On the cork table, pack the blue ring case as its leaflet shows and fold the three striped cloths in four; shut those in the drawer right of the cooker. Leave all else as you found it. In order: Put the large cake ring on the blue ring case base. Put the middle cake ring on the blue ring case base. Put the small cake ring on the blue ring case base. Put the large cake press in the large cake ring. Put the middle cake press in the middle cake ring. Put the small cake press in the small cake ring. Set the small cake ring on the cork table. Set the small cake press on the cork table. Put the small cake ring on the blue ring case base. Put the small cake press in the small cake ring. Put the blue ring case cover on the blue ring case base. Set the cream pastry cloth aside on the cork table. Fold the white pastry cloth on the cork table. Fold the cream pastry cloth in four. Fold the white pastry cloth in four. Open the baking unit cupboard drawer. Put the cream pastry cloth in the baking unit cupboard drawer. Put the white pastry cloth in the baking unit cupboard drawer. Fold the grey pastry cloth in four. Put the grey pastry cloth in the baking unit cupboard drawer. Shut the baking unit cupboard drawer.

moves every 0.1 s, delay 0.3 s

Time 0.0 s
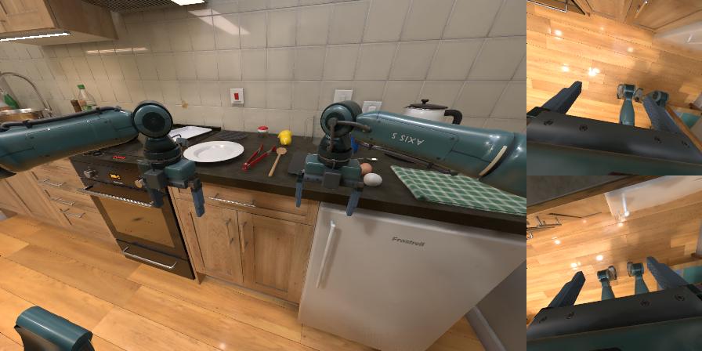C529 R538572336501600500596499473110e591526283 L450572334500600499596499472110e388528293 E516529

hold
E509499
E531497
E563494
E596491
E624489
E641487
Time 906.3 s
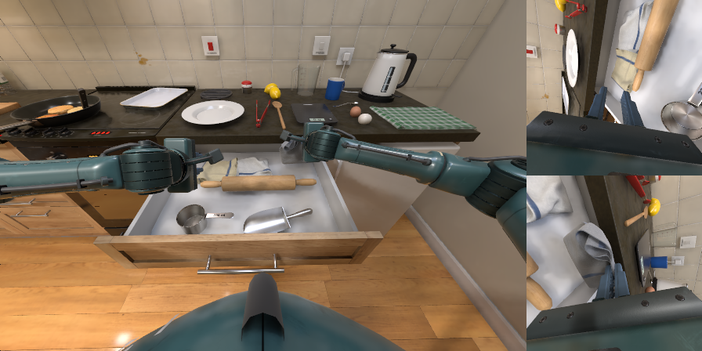C542 R536579386500546589500411546004e601551297 L458575345500558582500582442026e385539283 E500541

R500500500
hold
hold
R499508502502500500500
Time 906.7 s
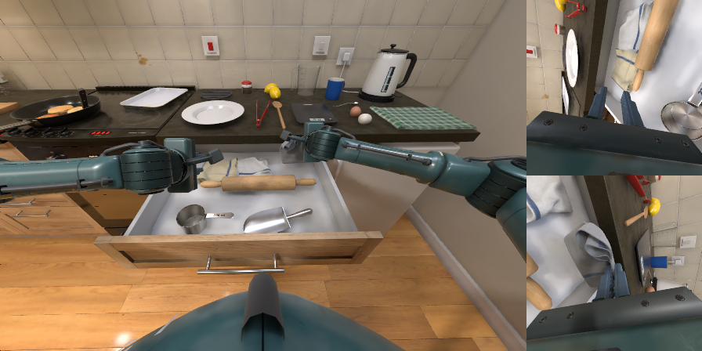C542 R536579386500546589500411546004e601551297 L458575345500558582500582442026e385539283 E500541

R497516504503500500500
R496520505504500500500
R496518505504500500500
R498516506503500500500
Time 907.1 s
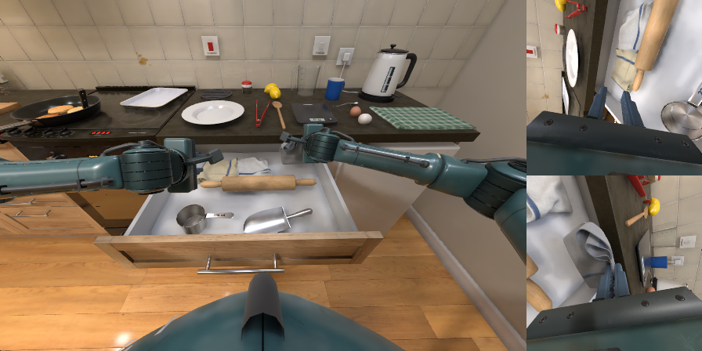C542 R536582387500544590500410544004e601551297 L458575345500558582500582442026e385539283 E500541

R499514507503500500500
R499511508503500500500
R500508508
R500506509501500500500
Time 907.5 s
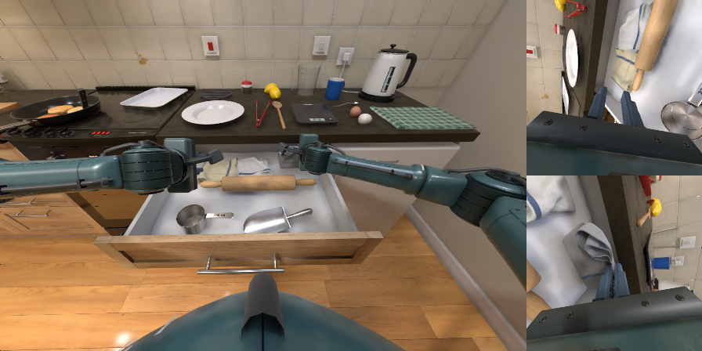C542 R535590390500540592500408540004e597558298 L458575345500558582500582442026e385539283 E500541

R500504510501500500500
R500502510
R500501510
R501501510
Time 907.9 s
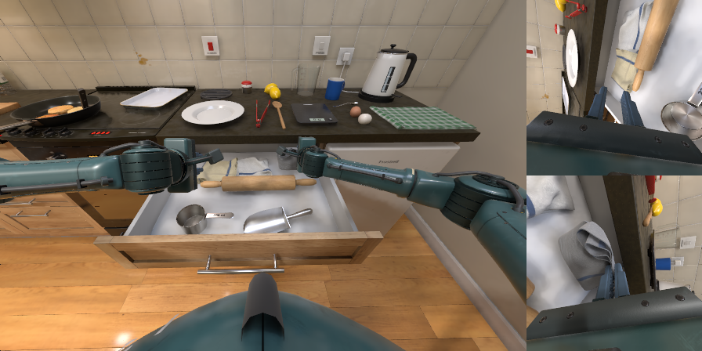C542 R535593394500538593500407538004e595560298 L458575345500558582500582442026e385539283 E500541

R500501509
R500502506
R500504503
R500505500
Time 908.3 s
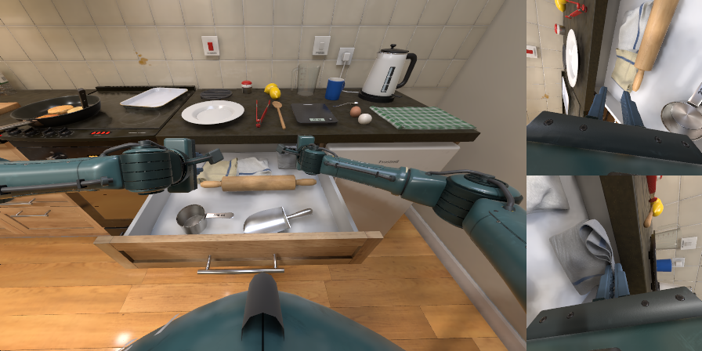C542 R535593397500538593500407538004e593560299 L458575345500558582500582442026e385539283 E500541

R500505498
R500504495498500500500
R500504492495500500500e504492500
R500503491494500500500e504492500
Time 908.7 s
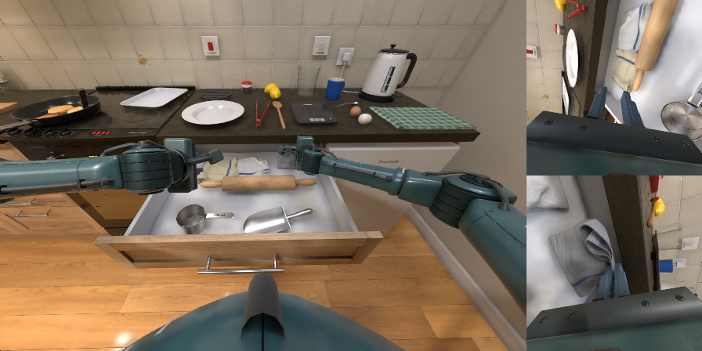C542 R535595398500538593500407538004e592561300 L458575345500558582500582442026e385539283 E500541

R500501490494500499500
R500503489493500500500
R500502490493500500500
R500503491493500500500
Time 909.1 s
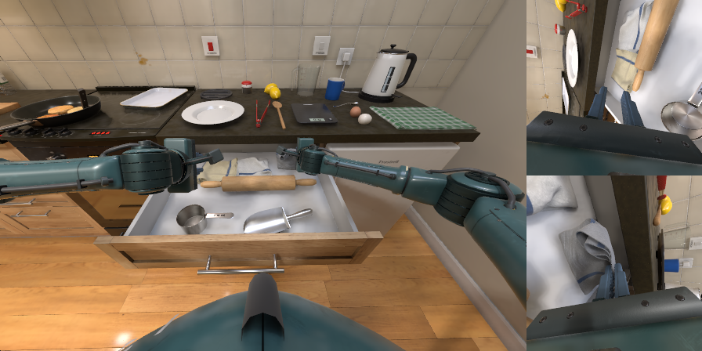C542 R535596394500545589500411545004e594559300 L458575345500558582500582442026e385539283 E500541

R500503492492500500500
R500504492490500500500
R500505492490500500500
R500505492490500500500
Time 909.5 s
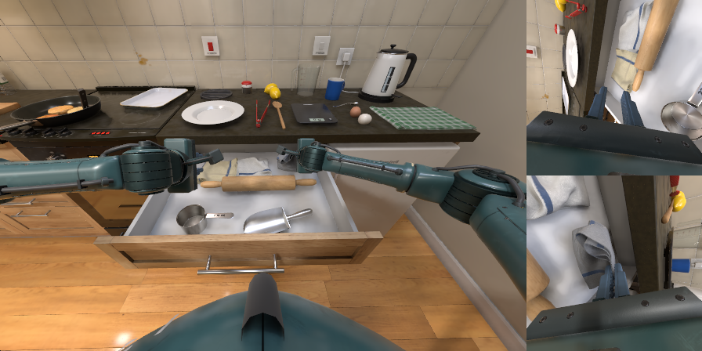C542 R535598390500554584500416554004e595557299 L458575345500558582500582442026e385539283 E500541

R500505493490500500500
R499506493490500500500
R499507492489500500500
R500508492488500500500
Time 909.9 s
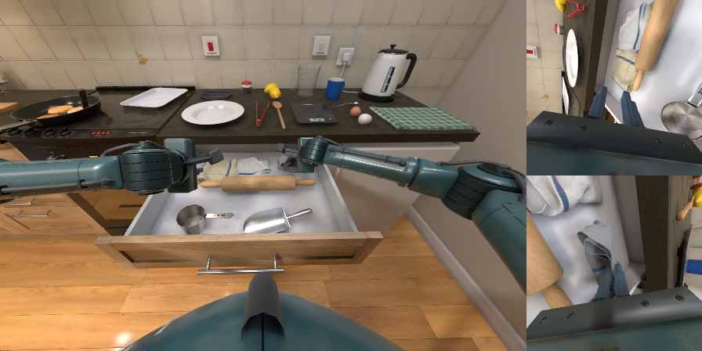C542 R535600387500566575500425566004e595554300 L458575345500558582500582442026e385539283 E500541

R500507493488500500500
R500505496
R499502499497499500500
R500501500
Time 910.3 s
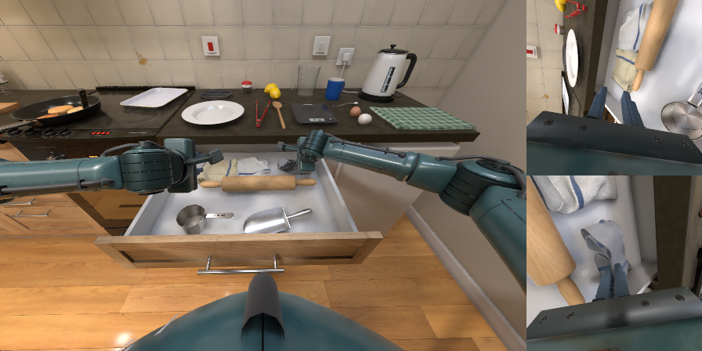C542 R535603384500576565500435576004e594553301 L458575345500558582500582442026e385539283 E500541

R500500500500500500500
hold
hold
R501495502496500500500
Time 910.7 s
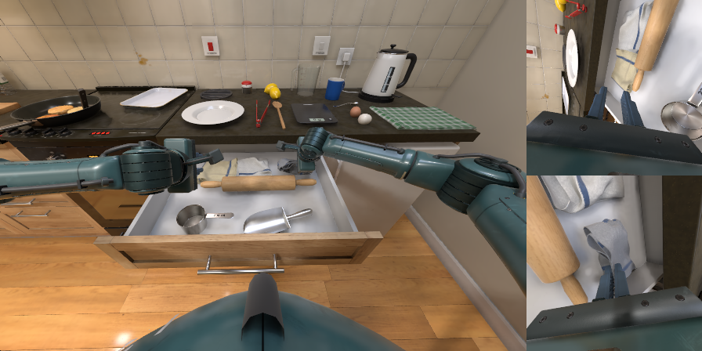C542 R534603384500579561500439579004e593553301 L458575345500558582500582442026e385539283 E500541

R501490504492500500500
R500487504490500500500
R499488504490500500500
R500488504490500500500e487487507
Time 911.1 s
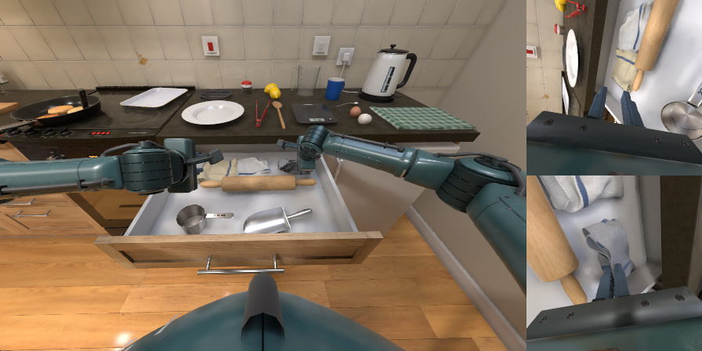C542 R535602384500581559500441581004e592552302 L458575345500558582500582442026e384539283 E500541

R500488504490500500500
R500489504489500500500
R499490504488500500500
R500490504488500500500
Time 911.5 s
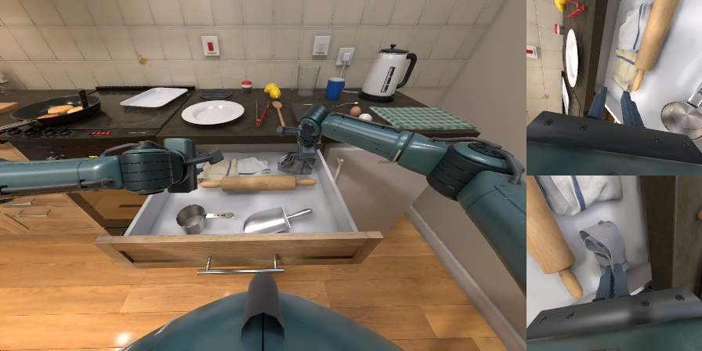C542 R535597386500589546500454589004e587548305 L458575345500558582500582442026e385539283 E500541

R500490503488500500500
R500490504488500500500
R499491504488500500500
R499494502492500500500
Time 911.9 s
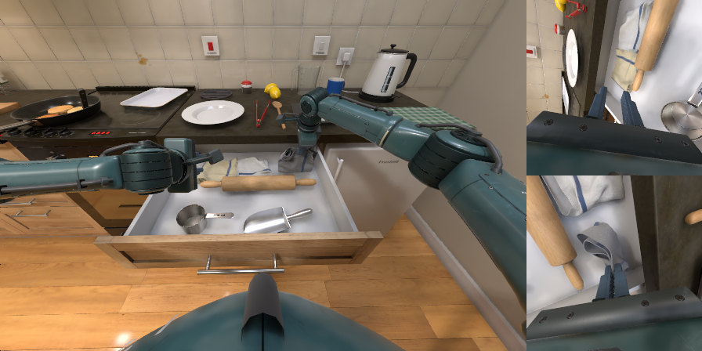C542 R535592388500595530500470595004e579544308 L458575345500558582500582442026e385539283 E500541

R500498500
hold
hold
hold
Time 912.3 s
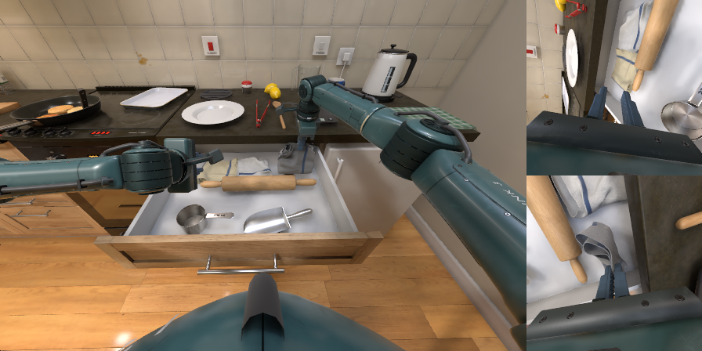C542 R534589389500599517500483599004e565540310 L458575345500558582500582442026e385539283 E500541

hold
hold
hold
hold
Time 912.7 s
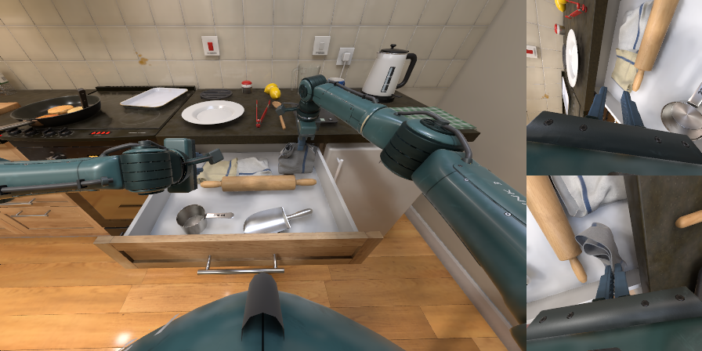C542 R535589389500599517500483599004e565540310 L458575345500558582500582442026e385539283 E500541

R499490495499500500500
R498481490498500500500
R498477488497500500500
R498480488497501500500
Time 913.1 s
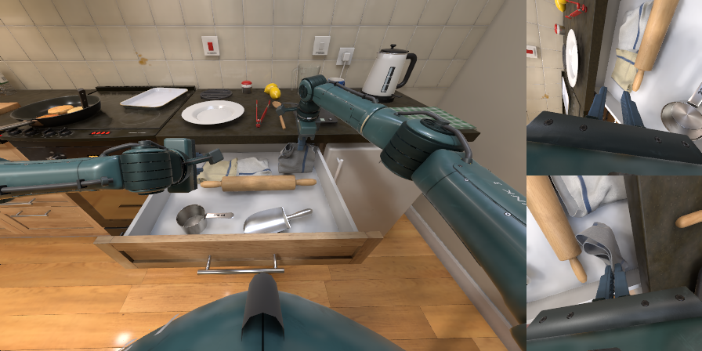C542 R535589388500599517500483599004e565540310 L458575345500558582500582442026e385539283 E500541

R498483490497506501500
R499487490498511501500
R500490491498514502500
R500491491498515502500
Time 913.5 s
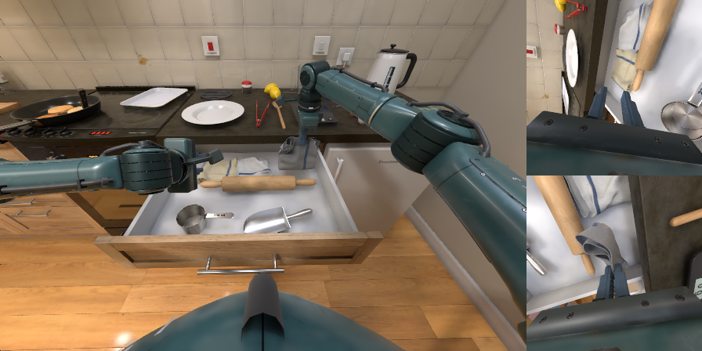C542 R533579383500599513504487599004e569536310 L458575345500558582500582442026e385539283 E500541

R500491491498515502500e505493499
R500492491498515501500
R500493492498515502500
R500493492498515502500
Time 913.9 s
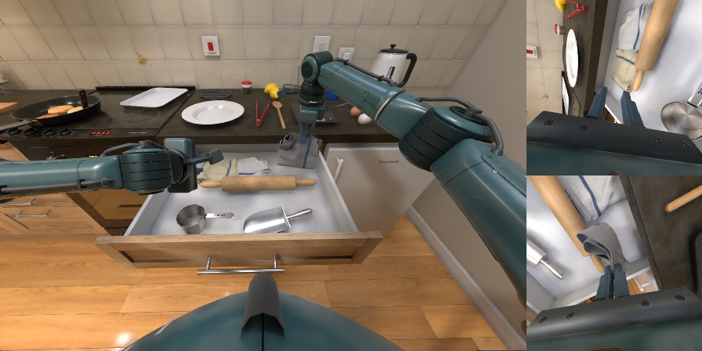C542 R533575379500599511525489596004e571534309 L458575345500558582500582442026e385539283 E500541

R500495493498516502500
R500497495499517501500
R500499495499517501500
R500499496499517501500
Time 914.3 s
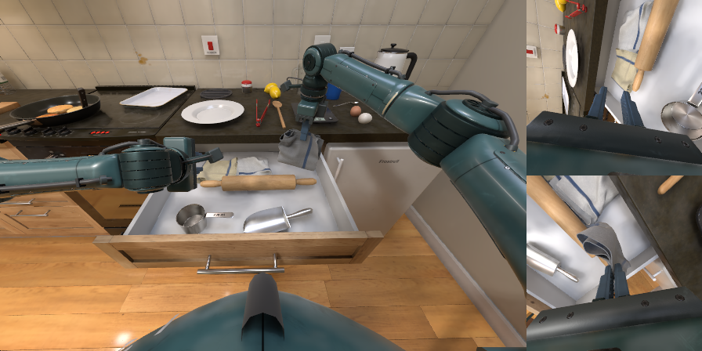C542 R533572376500600509546492588004e573532309 L458574345500558582500582442026e385539283 E500541

R500499496500518502500
R500499496500518502500
R500499496500518501500
R500499496499518501500
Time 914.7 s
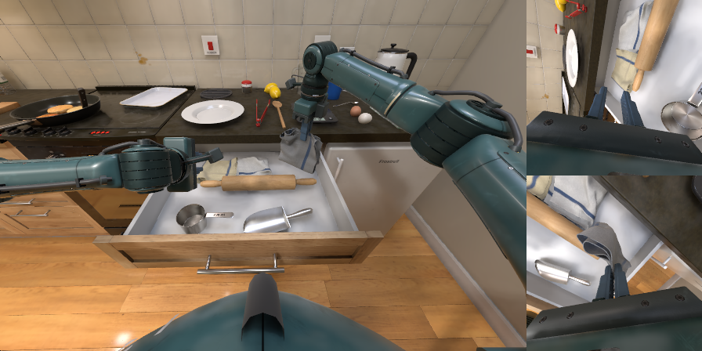C542 R533571374500600508567494574004e575533309 L458574345500558582500582442026e385539283 E500541

R500499496499517501500
R500499496500517502500
R500499497500518502500e504499499
R500499497499518502500
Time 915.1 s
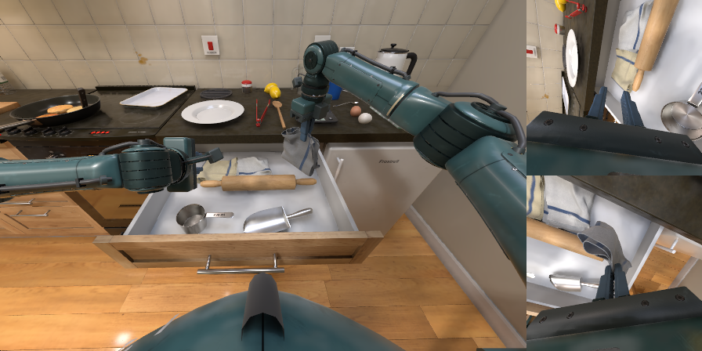C542 R533571372500600507584496554004e576533308 L458574345500558582500582442026e385539283 E500541

R500499498499518501500
R500500499500518501500
R500500500500517501500
R500500500500517501500
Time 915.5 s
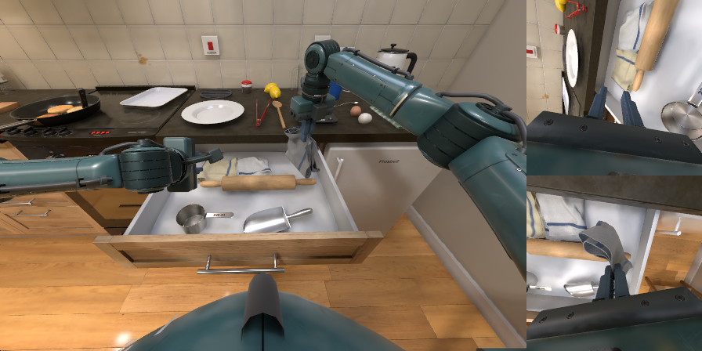C542 R533570371500600506594498533004e577533308 L458574345500558582500582442026e385539283 E500541

R500500500500518501500
R500500500500518501500
R500500500500518501500e500499500
R500500500500517501500
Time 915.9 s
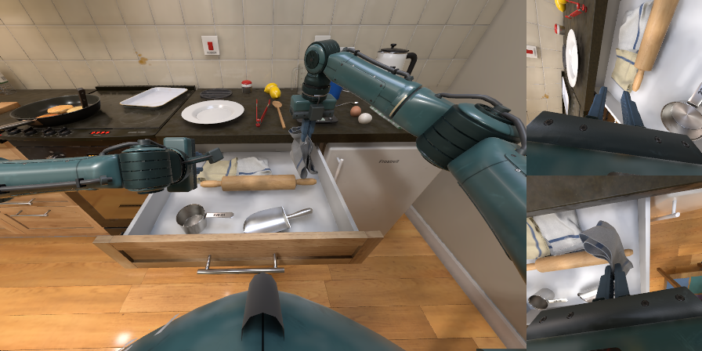C542 R533570371500600507600499508004e577534308 L458574345500558582500582442026e385539283 E500541

R500500500500517501500
R500500500500518502500
R500500500500518502500
R500500501500518501500
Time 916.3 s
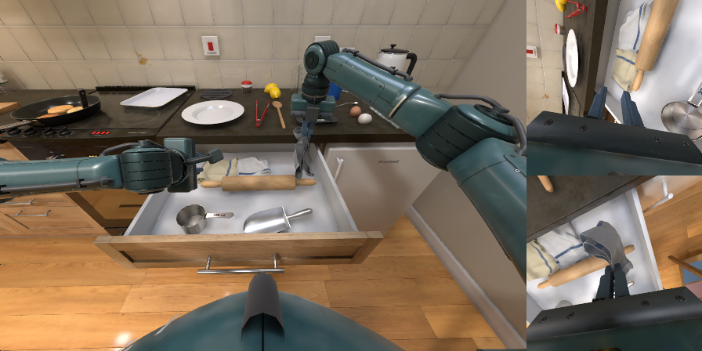C542 R533571371500600507598501479004e577534308 L458575345500558582500582442026e385539283 E500541

R500500502500518501500
R500501503501518501500e500496500
R500501504501519501500
R500500505501519502500
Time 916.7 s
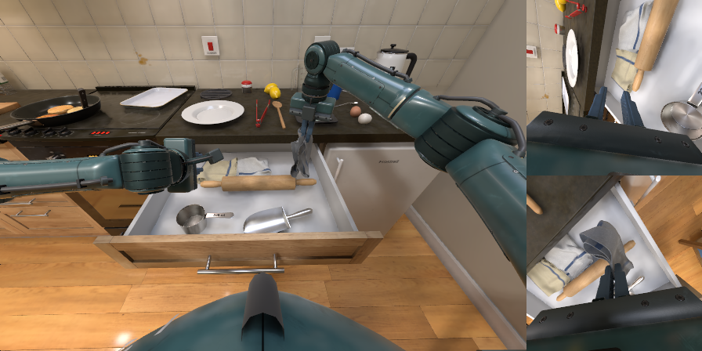C542 R533571372500600506589503454004e576534308 L458575345500558582500582442026e385539283 E500541

R500501505500519502500
R500502505500519501500
R500501504501518501500
R500501505501518501500
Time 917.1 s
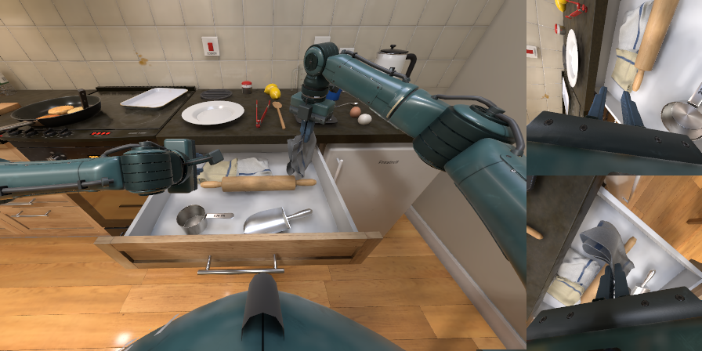C542 R533572373500600507572505431004e575534309 L458575345500558582500582442026e385539283 E500541

R500502505500519502500
R500503506500519502500
R500503507501517501500
R500504508502515501500
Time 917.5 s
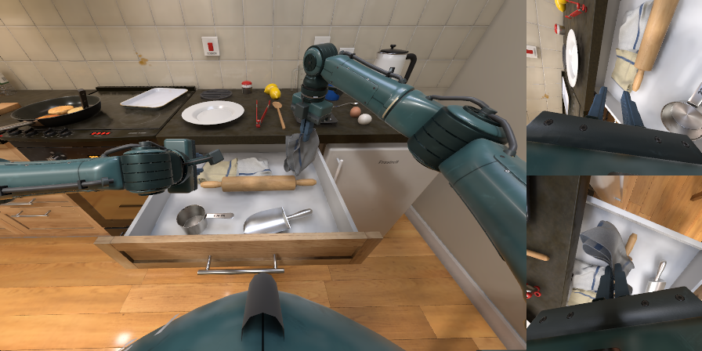C542 R533573375500600508551507414004e573535309 L458575345500558582500582442026e385539283 E500541

R499506510502515502500
R500507511502515502500
R500507510502515502500
R500506510502514501500
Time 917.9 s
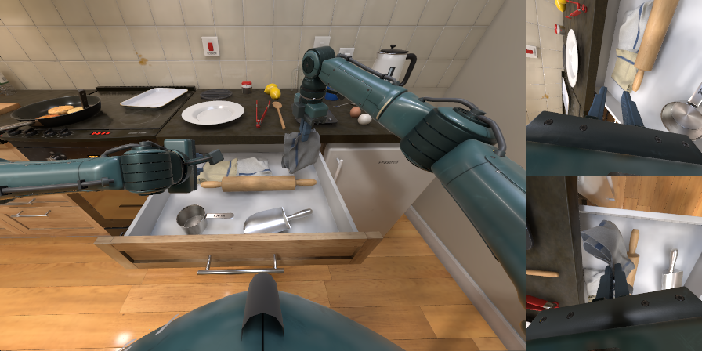C542 R533574379500600510529510405004e571535310 L458575345500558582500582442026e385539283 E500541

R500507510502514501500
R500509509502514501500
R500512508502509501500
R500515508502503501500
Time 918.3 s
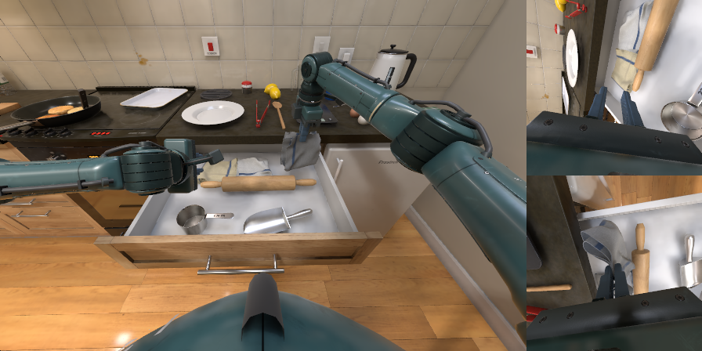C542 R533577383500599512510512401004e568536310 L458575345500558582500582442026e385539283 E500541

R500517507502500500500
R500518506502500500500
R500518505
R500516505502500500500
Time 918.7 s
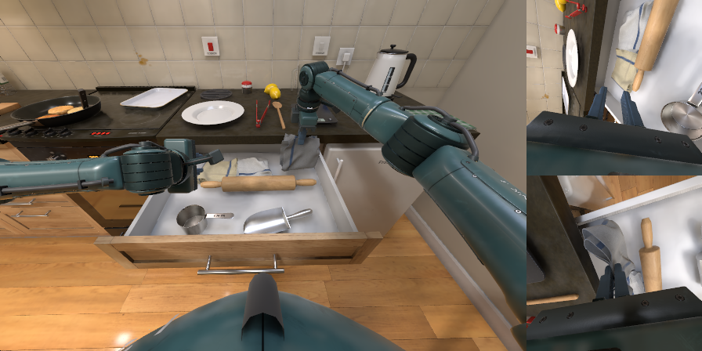C542 R533584387500599515500515401004e565539310 L458575345500558582500582442026e385539283 E500541

R500510504
R500503502
R500500500
hold
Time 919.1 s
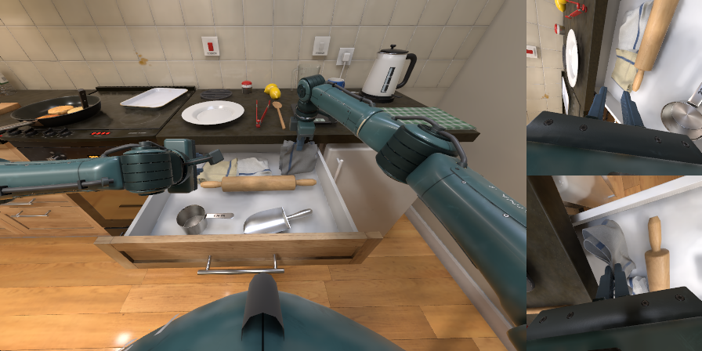C542 R533590388500598517500517402004e564543310 L458575345500558582500582442026e385539283 E500541

hold
hold
hold
hold
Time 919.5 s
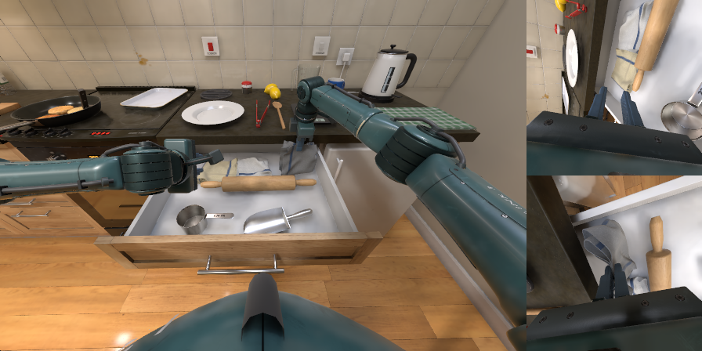C542 R533590389500598517500517402004e564543310 L458575345500558582500582442026e385539283 E500541

hold
R500500503501501500500
R500501505502501500500
R500502506503500500500
R500502507503500500500
R501501507503500500500
R500501507504500500500
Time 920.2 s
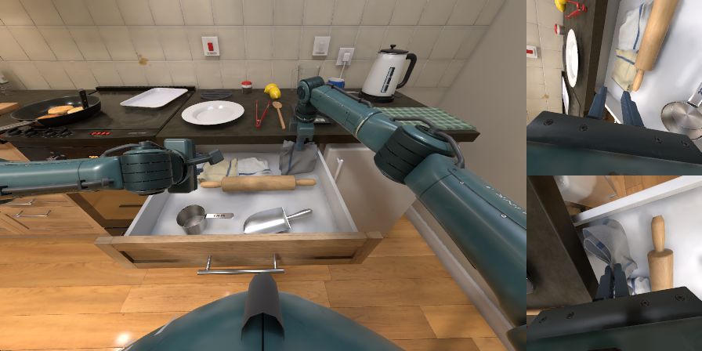C542 R533590390500598519499519402004e564543310 L458575345500558582500582442026e385539283 E500541

R500501506504500500500
R500502505503500500500
R500501504
hold
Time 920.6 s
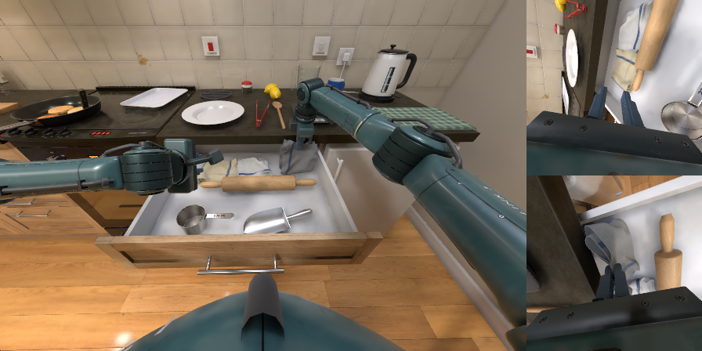C542 R534591393500597524500524403004e564543310 L458575345500558582500582442026e385539283 E500541

hold
hold
hold
hold
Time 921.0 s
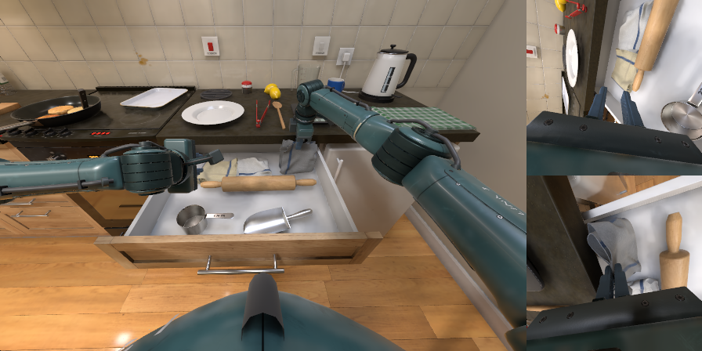C542 R534591394500597526500526403004e563543310 L458575345500558582500582442026e385539283 E500541

hold
R501511488e523505498
R501521474
R501527467
R500525468
R500518478
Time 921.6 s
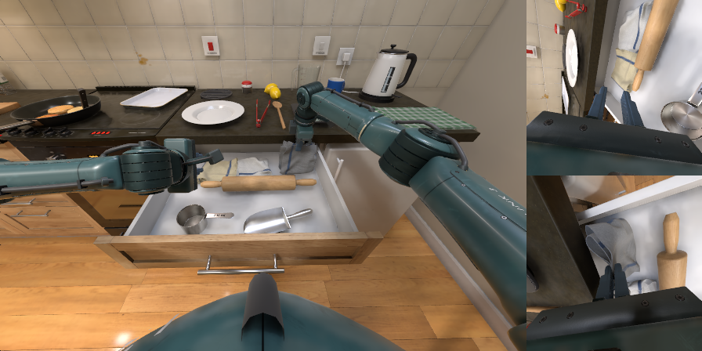C542 R534595389501597526500526403004e572545309 L458575345500558582500582442026e385539283 E500541

R500507491
hold
hold
R500500500
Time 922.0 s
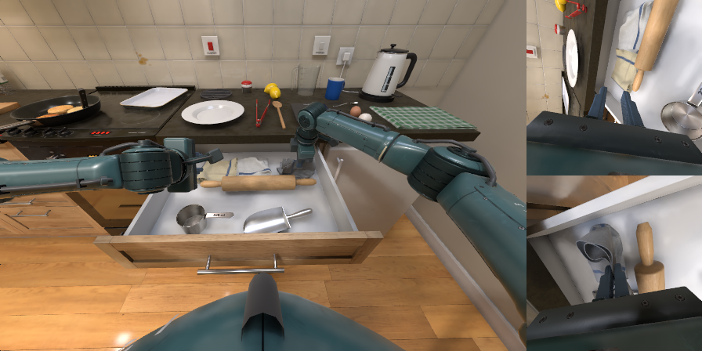C542 R534602380500597526500526403004e581551306 L458575345500558582500582442026e384539283 E500541

hold
hold
R500494502499500500500
R500486503
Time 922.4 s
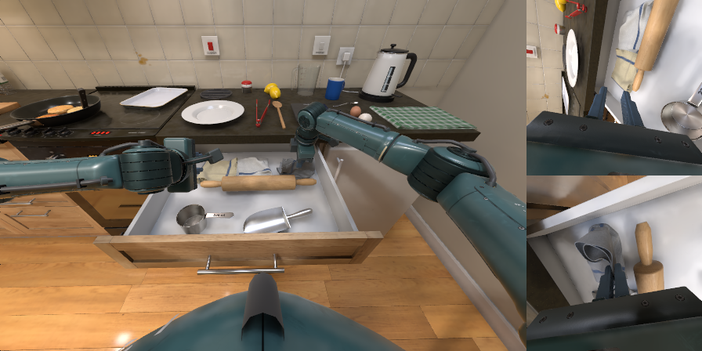C542 R534602380500597526500526403004e581550307 L458575345500558582500582442026e385539283 E500541

R499481504498500500500
R499481504498500500500
R499481504498501500500
R500481503498500500500
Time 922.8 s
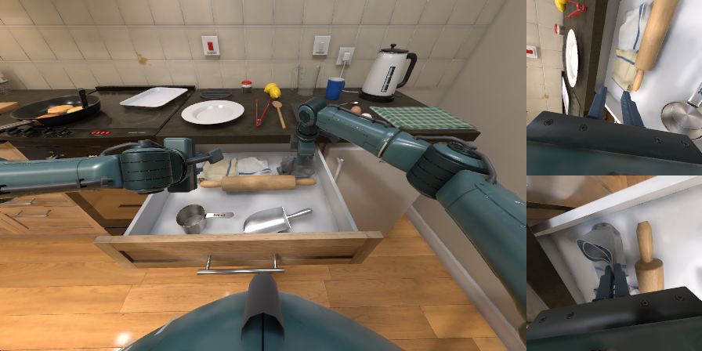C542 R534599380500597524500524403004e580549307 L458575345500558582500582442026e385539283 E500541

R500480501497497500500
R500481500497495499500
R500481499497493499500
R499481499497492498500
